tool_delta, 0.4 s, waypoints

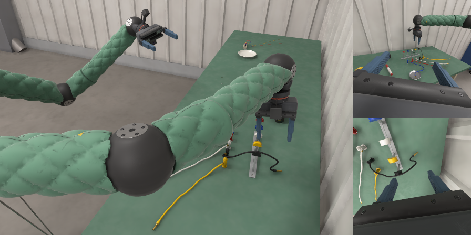R 293 551 668, 8 98 -17, 95 -13 -28, 76. L -54 433 1140, 66 7 -74, -74 17 -65, 110. Camera 707, 0 58 81, 100 1 0

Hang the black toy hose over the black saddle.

R461472445492530503528 L501501500500500500500
